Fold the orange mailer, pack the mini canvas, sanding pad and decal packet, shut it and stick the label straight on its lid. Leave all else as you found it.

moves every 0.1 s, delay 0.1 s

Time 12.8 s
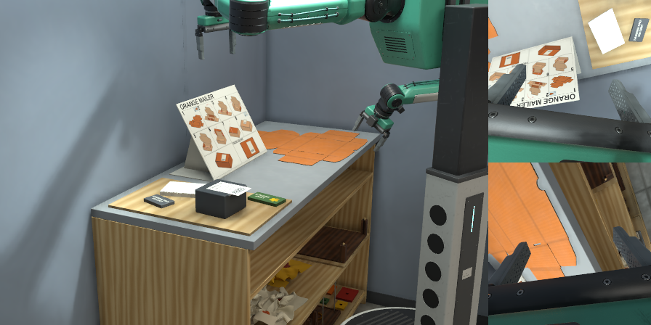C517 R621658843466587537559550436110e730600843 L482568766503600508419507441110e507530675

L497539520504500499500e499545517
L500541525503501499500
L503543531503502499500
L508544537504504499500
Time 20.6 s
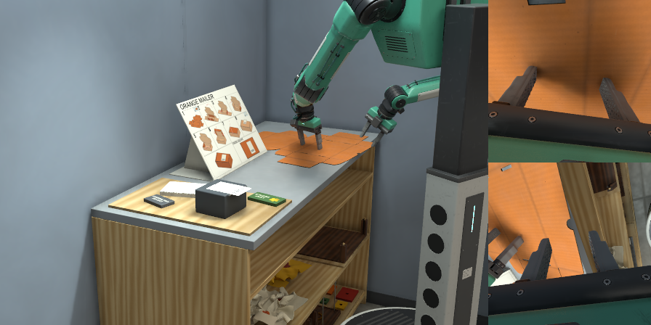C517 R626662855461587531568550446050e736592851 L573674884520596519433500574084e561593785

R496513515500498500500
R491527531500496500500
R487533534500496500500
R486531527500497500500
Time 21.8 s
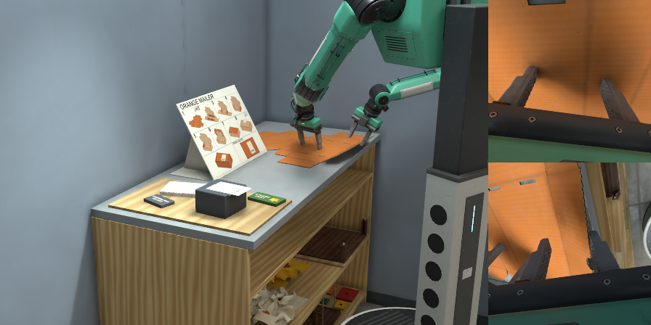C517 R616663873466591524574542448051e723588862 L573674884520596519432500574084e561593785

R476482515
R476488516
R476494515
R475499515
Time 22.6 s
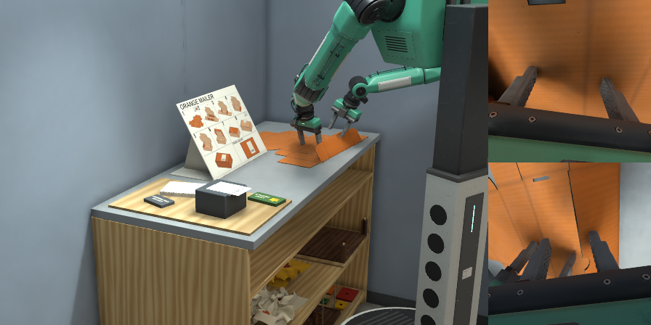C517 R597662886466591524574542448050e705589866 L573674884520596519432500574084e561593785

R488521507
R491523505
R492522505
hold
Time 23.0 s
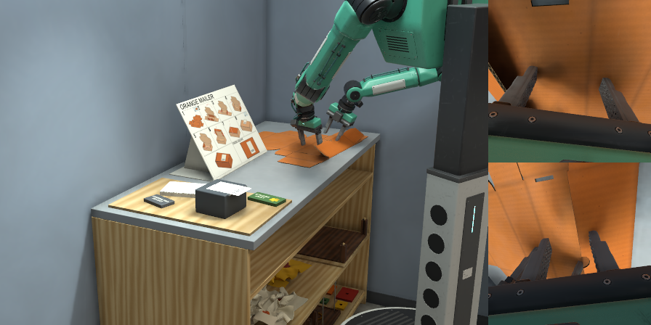C517 R595666888467591524575541448050e701590865 L574674883520596519433500574083e562592785

hold
hold
R496515502
hold
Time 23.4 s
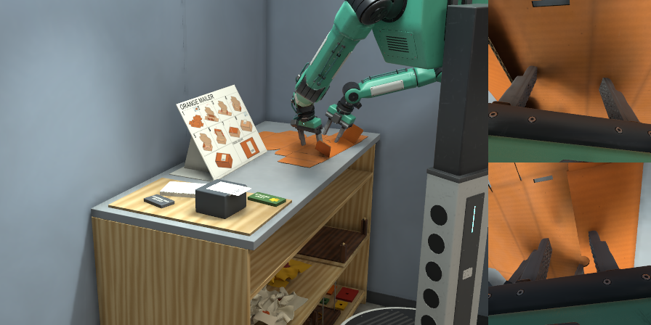C517 R594668889467591523575540447050e699591865 L574674883520596518433500574083e561593785

hold
hold
hold
hold
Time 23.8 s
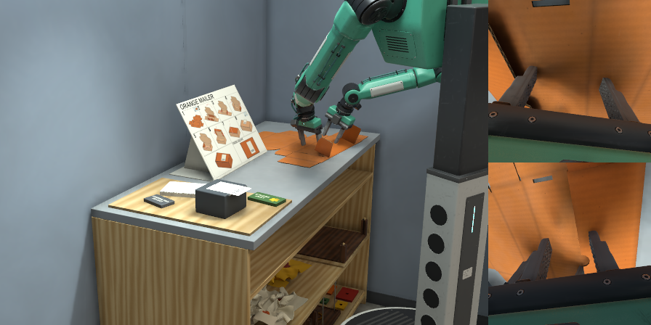C517 R594668889467591524575541448049e699591865 L574674883520596518433500574083e561593785

hold
hold
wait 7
R502497498e506497502
R506487495
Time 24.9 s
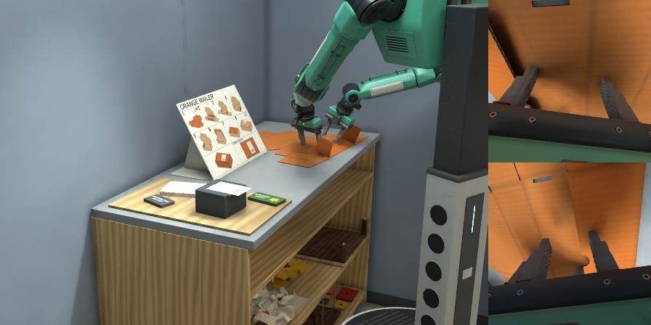C517 R594667888466591524575541448049e700590865 L574674883520596518433500574083e561593785

R511481491
R516480488
R520483486
R522488485
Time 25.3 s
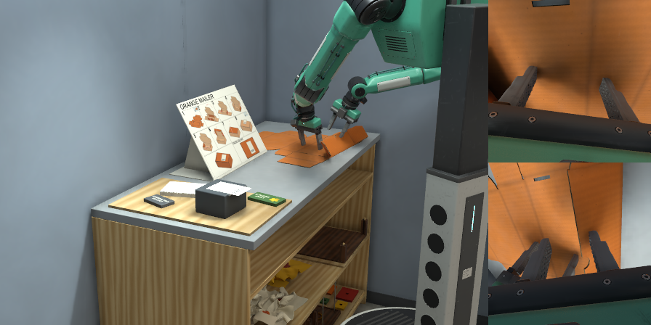C517 R601659884465591524574542448050e709588866 L574674883520596518433500574083e561593784

R523495484
R522500484
R513501490
R504500497
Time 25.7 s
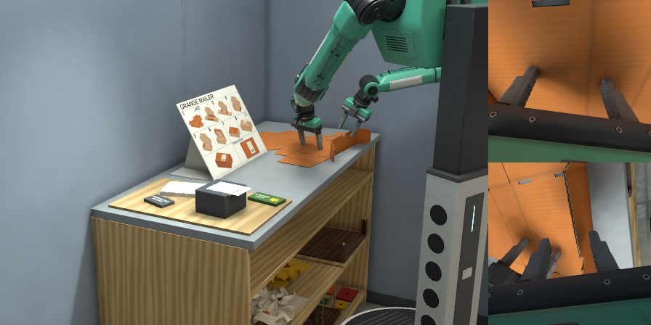C517 R609658878465591524574542448050e718587865 L574674883520596518433500574083e561593785

R499500499
hold
hold
hold
R515491502493499496474
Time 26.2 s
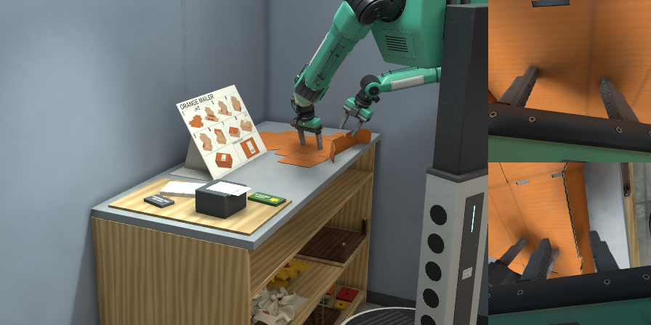C517 R609658878465591524574542448050e718587865 L574674883520596518433500574083e561593784

R532485506485498492460
R543496513480497489460
R546513518478497488471
R541524524480497489500
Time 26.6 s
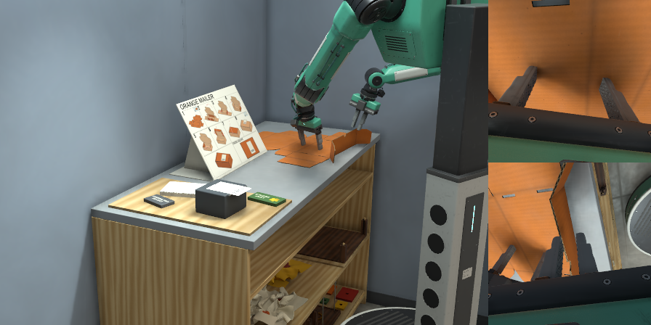C517 R624657881477597502580520443006e726577871 L574674883520596518433500574083e561593784

R532528529484497491500
R517519530490498495500
R503506530
R493499529
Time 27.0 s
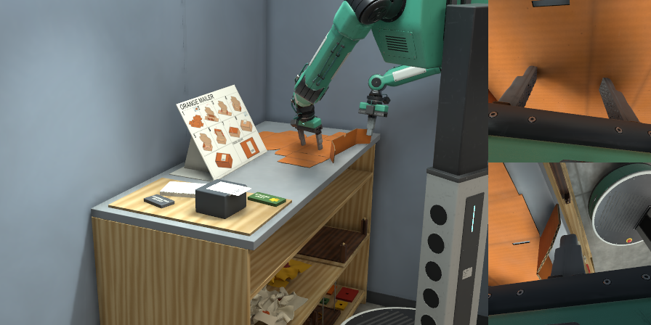C517 R636666894486597481583500444000e721576873 L574674883520596518433500574083e561593784

R487499524501500499510
R486500517501500499507
R488500508501500500518
R488500502
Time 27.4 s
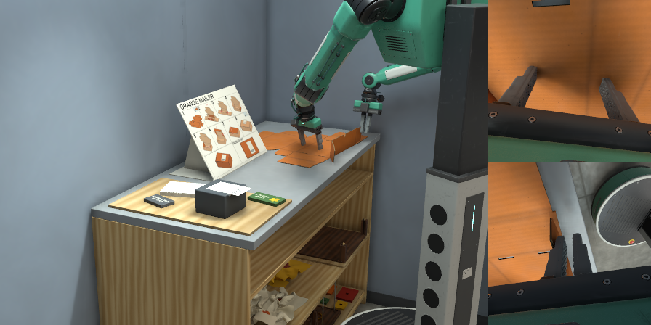C517 R631666903487597481583500444004e714577874 L574674883520596518433500574083e561593784

R485499498500500500536
R483499494
R482500489500500500515
R483500484
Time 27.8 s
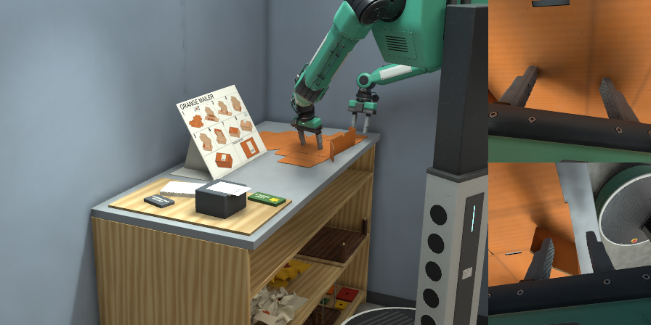C517 R625666902487597481583500444053e709578874 L574674883520596518433500574083e561593784

R483500482500500500505
R483500480
R483500480500500500489
R486500479
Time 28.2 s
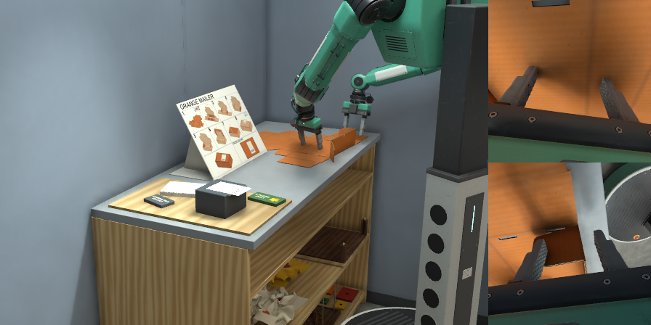C517 R617666894487597481583500444062e705581873 L574674883520596518433500574083e561593784

R489500479500500500469
R495499482
R500499485500500500490 L499505497
R502500490500500500478 L498486497
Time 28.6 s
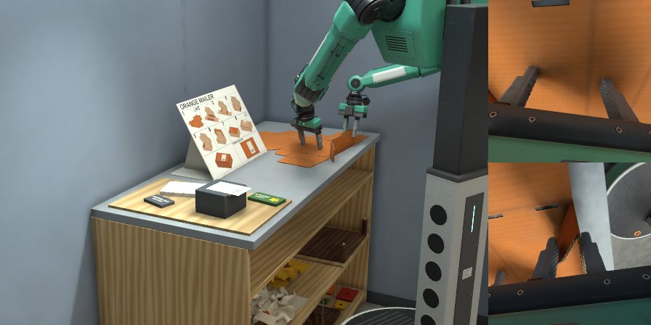C517 R614666886487597482582500443023e706582872 L574674883520596518433500574083e561593784

L499465495499500500500
R500499498500500500497 L506454487500499500500e478503483
Re497498502 L513460474500497500489
L520473462499495500500
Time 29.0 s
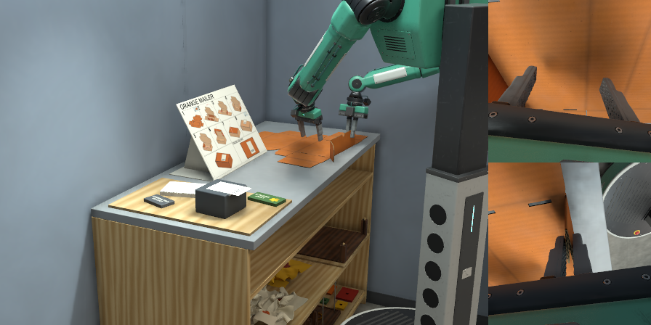C517 R614666885487597481582500443009e707582872 L575660879519597518432500573084e552596775

L523484456499493500472
L525490453499493500500
L525491453499494501481
L524492453499494501500
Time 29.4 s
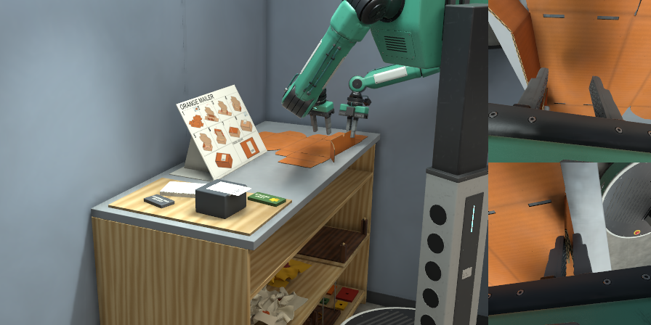C517 R614666885487597481582500443009e707582872 L585653860517597519425500566045e550603759

L524493453499493500482
L524499454499493500500
L522509458498494500481
L514527473499497500500
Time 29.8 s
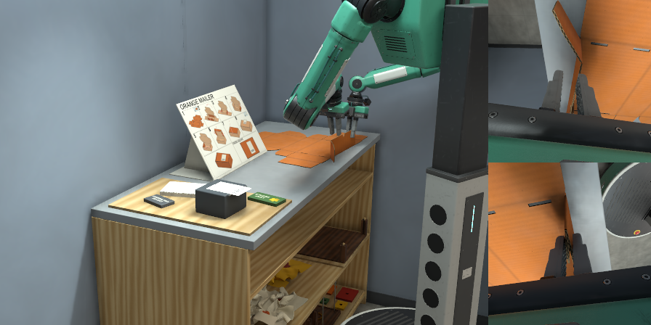C517 R614666885487597481582500443009e706582872 L594651843514597519419500559018e550607747

L506540489
L501529497
L500510499500500500500
L500500499
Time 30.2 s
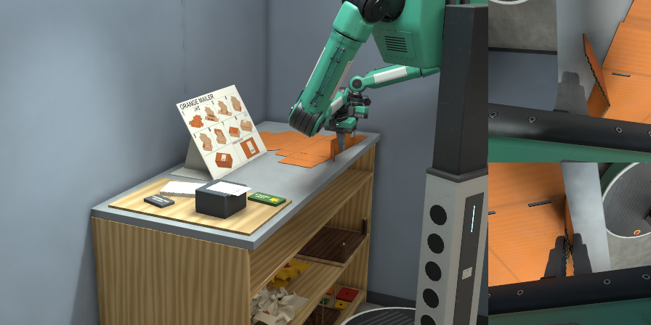C517 R614666885487597481582500443009e706582872 L597664836513597519418501557000e554610740

hold
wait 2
R500499498
hold
R501499498
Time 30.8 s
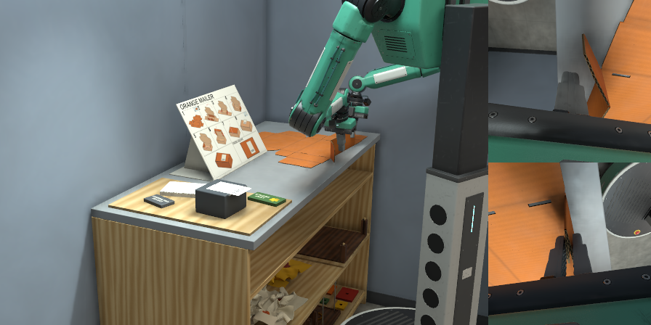C517 R614666885487597481582500443009e706582872 L597664836513597519418500557000e554610740

hold
L501499499
hold
L494500494500499500500
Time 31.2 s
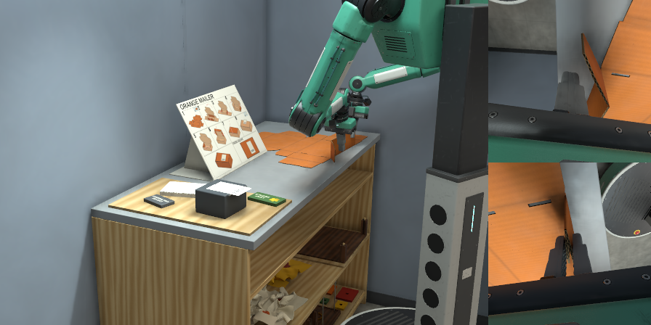C517 R614666885487597481582500443009e707582872 L597664836513597519418500557000e554610740

L483502483500498500500
L475502482500498500500
L472501492
L475500501500500500510
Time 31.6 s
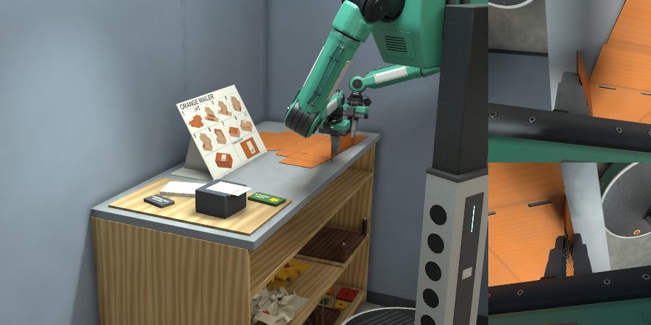C517 R614666884487597481582500443009e707582872 L588665831513597519416500555000e548609734

L483500505500500500507
L491499508500500501514
L495499511
L498499514500500500538
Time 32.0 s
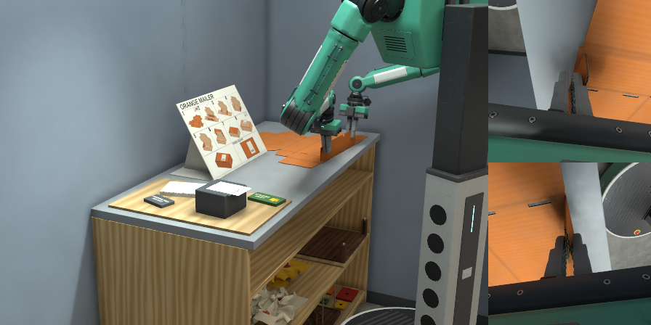C517 R614666885487597481582500443009e707582872 L583665835512597519416500555023e547607736

L501499517
L504499520500500500515
L509499521
L511499521501500500505
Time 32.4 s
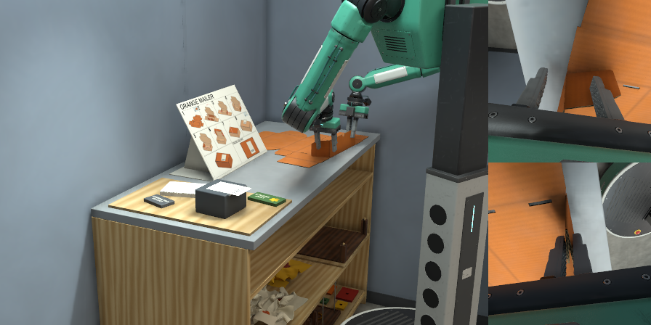C517 R614666885487597481582500443009e707582872 L584665843513598518416501555057e550607745

L511498522
L512499521500500500490
L514499518
L515499513501500500468
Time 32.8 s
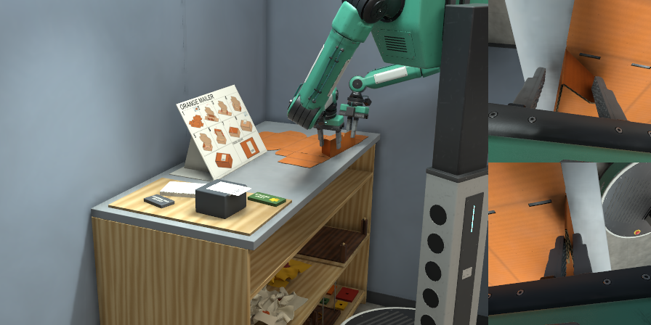C517 R614666885487597481582500443009e707582872 L590665853513597518416501555062e555607754

L516499506
L512499502
hold
L501499499500500500500
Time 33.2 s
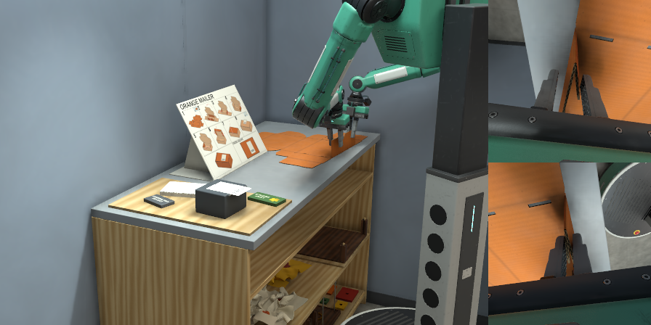C517 R614666885487597481582500443009e707582872 L595665855513597519416500555030e558607757

L500499498500500500478
hold
hold
hold
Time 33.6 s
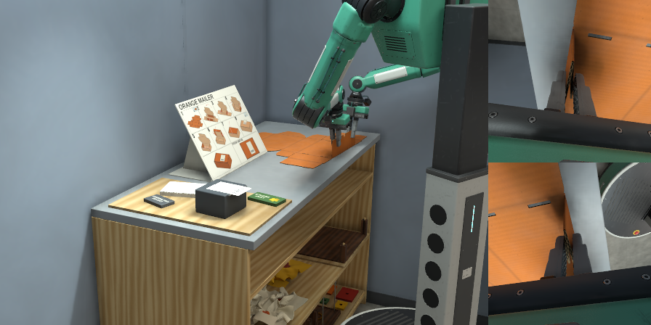C517 R614666884487597481583500444009e707582872 L595665855512597519416500554010e558607757

L500499498500500500497
L500499498500501500497
L500499498500501500497
hold
L501499498500501499497
L501499498500501499497
L500499498
R500499495500504500500 L498499496500504500500
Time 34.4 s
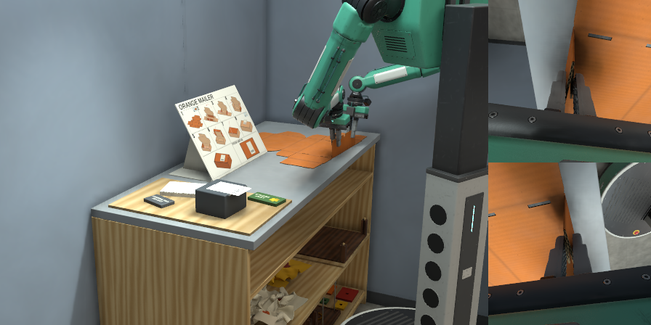C517 R614666884487597481583500444009e706582872 L595665855512597519416500554010e558608756

R501498489500507500500 L495499493500508500500
R500498485501509500500 L492499490500510499500
R499499483501509500500 L491500488500510500500
R498499480500509500500 L490500487500510500500
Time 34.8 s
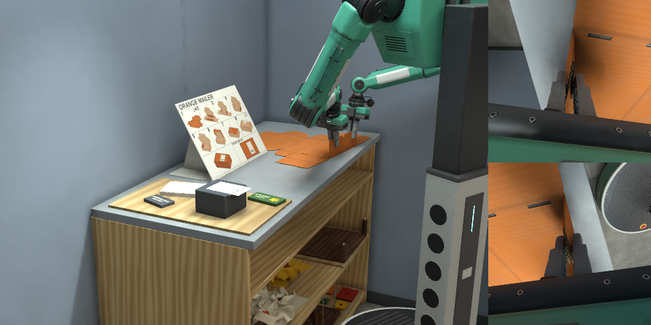C517 R614666879485597483575500434009e709583871 L591665852514597518423499564010e553607754

R497499479500509500500 L489500485499510500500
R496499479500508500500 L489500485499509500500
R496498482500507501500 L491500487500507500500
R497498488500504501500 L494500491500505500500
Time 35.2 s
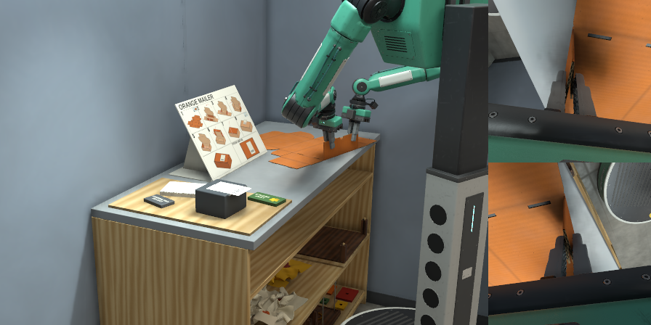C517 R613666870483597485566500425009e711586868 L587665846516597516431499573010e548605750

L497500495
R498500502500499500500 L494500498
R498501507500498500518 L489501497499499500517
R503501514499503499500 L483501494498494499500
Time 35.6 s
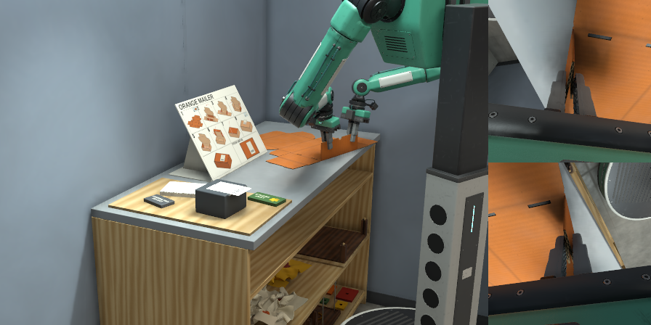C517 R612666870483597485566500425015e709586868 L584665845516597516432500573018e546605748

R508500518498510498530 L479499492498489498526
R511499516497516497500 L481498490497484497500
R513498514497520497508 L485498487496480497509
R514498511497522497500 L488498486496478497500
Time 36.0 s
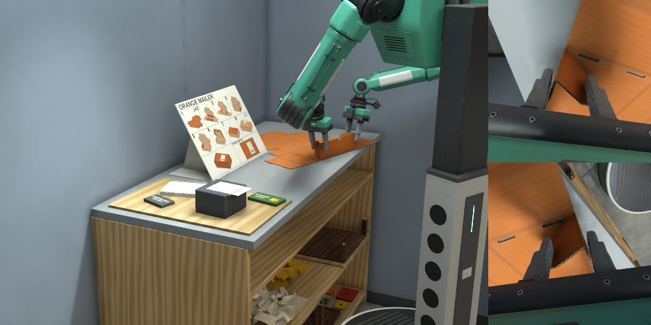C517 R616666878483597485548494412053e712585868 L576665841517597515417506555053e545605743

R515495509497522497500 L489495486497479497500
R520482512497517497500 L486483481498483498500
R523471518499513497497 L480471478498486499497
R519479524499519496500 L473479482496481499500
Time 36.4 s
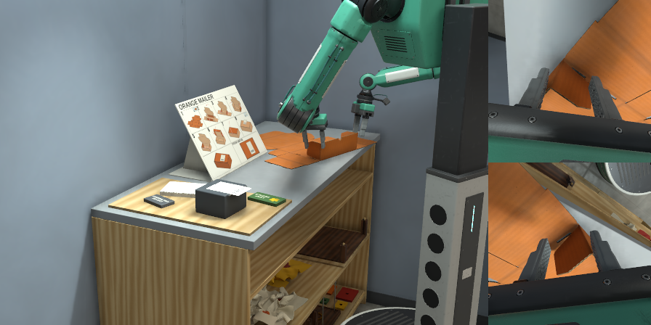C517 R623661883483597485524490404052e718584868 L570660835516597516406510533053e544606736

R513495529498528495500e501495504 L469495488494472499500
R509503532498533494500 L468504491493467499500
R508505532498533493500 L468506493493467499500
R508505531498533493500 L468506492493467499500
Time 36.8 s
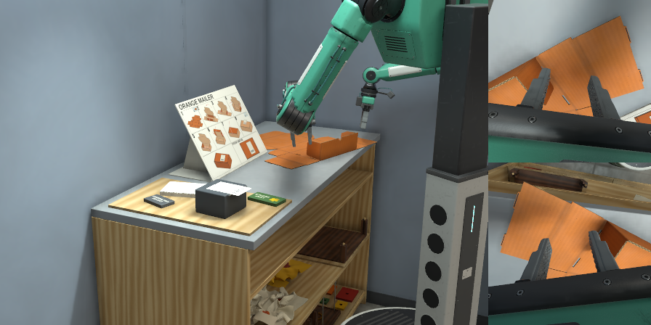C517 R630659898487599490475486404050e720581870 L555658830511599512402513483050e544606730

R509505530499533494500 L468505492494467499500
R509505530499534494500 L469505492494466499500
R508504527498531494500 L471505492494469499500
R505502516499519496500 L483503494496481500500
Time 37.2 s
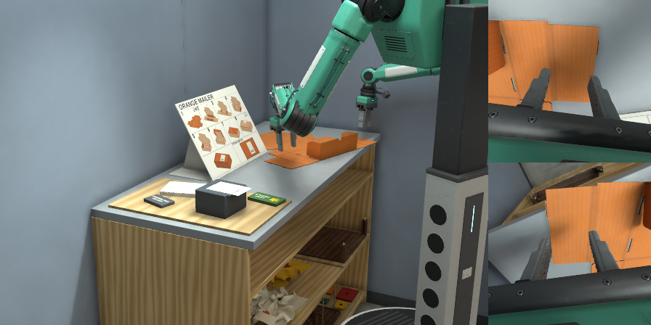C517 R633661911491599492431488429050e716583870 L541660827508599508423511437050e547608730

R502500505 L495500498
hold
hold
L500499499
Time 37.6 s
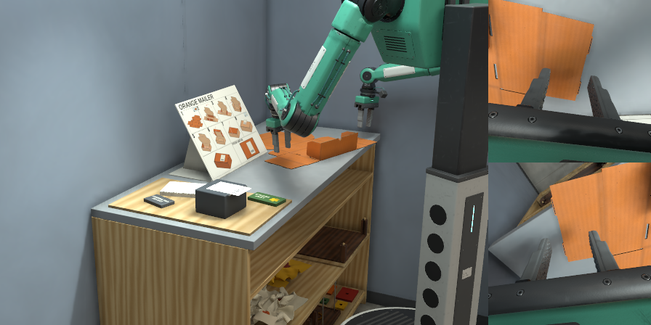C517 R634662913492599493426489433050e715583870 L539660827508599507427510432050e547608730

hold
hold
hold
L500499499
hold
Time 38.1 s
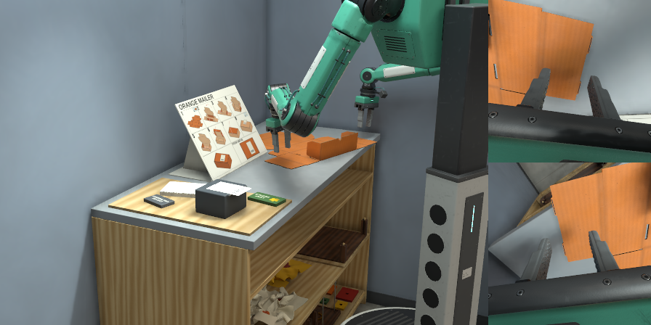C517 R634662913492599493427489433050e715583870 L539660827508599507427510433050e547608730

hold
R496521498501500499500 L500522501499500501500
R492541497503500498500 L499542502498499502500
R493537497502499498500 L500536501
R498520499 L500519500500500501500
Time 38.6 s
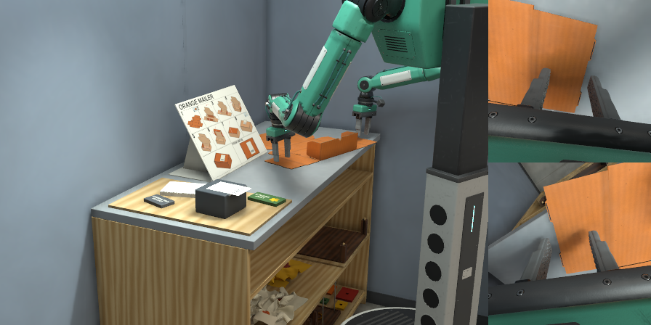C517 R632673912494600495427492432050e710586868 L539672828506600505427508432050e549609733

R501507499 L501507498
L501502498
R501502498
hold
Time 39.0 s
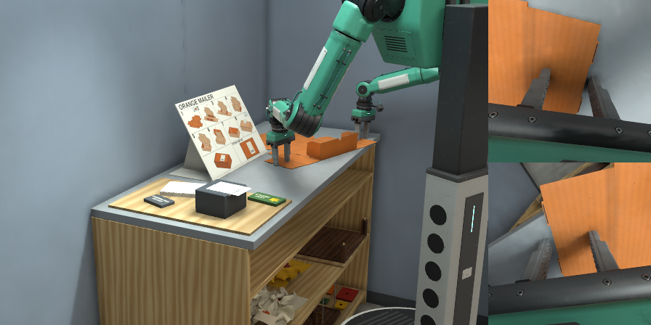C517 R631676913495600496427493432050e707587867 L539675828505600505427507432050e550609734

hold
R501501498 L501501499
R500500497 L502500499
R497499494 L505500502
R494499491e497500501 L508500505
R495499493e496499502 L507500504
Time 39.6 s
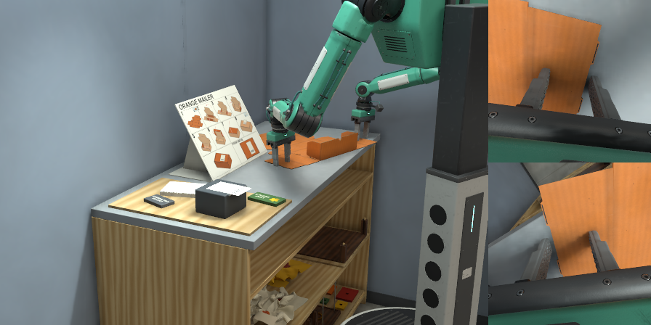C517 R630676912495600495427493432050e706588867 L540675829505600505427507432051e551610735

R497499496500500500500 L505499503500500500500
R497496496503500497500 L504496503497500502500
R496492495507500494500 L504493503494500506500
R495488495511500490500 L506489503490500511500
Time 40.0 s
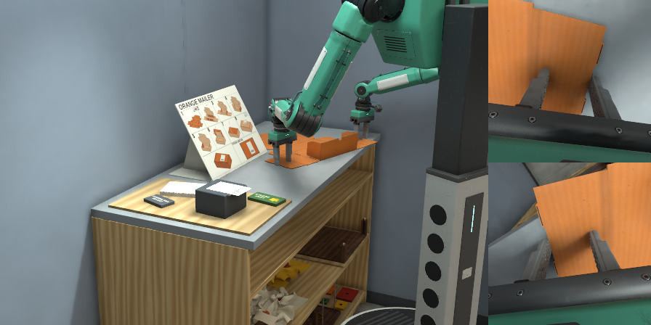C517 R630675911500600500427500432051e706587868 L540674829500600500427500432052e551609738

R494486493513500486500 L507486504487501514500
R492486491514500484500 L508485507485501515500
R490487490515499484500 L509485509485500516500
R488489488515499485500 L511487510486500515500
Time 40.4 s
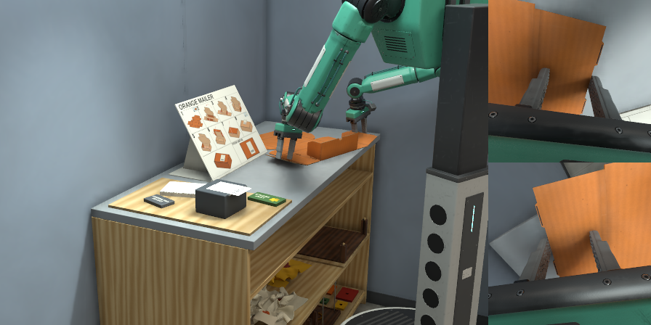C517 R630670910520596518429527435052e701586869 L541670830481596481430473434053e552608747

R488490489513500487500 L510489509488501513500
R495491496501500499500 L503490503499501501500e497496507
R504493503488499512500 L495492495511500488500
R509502507483499518500 L491502489517500482500
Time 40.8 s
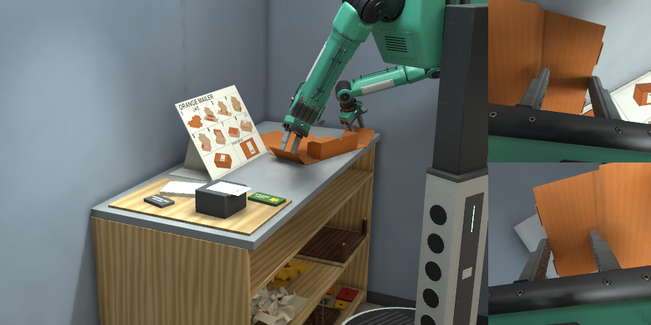C517 R627666909533590530434544439050e697586869 L543664832468590470434456439050e552606754

R511510507482500520500 L491511488519500481500
R510514507481500520500 L492516489519500480500
R508515507482500519500e516499499 L492516492518500481500
R503514504486500516500 L495515496515499485500
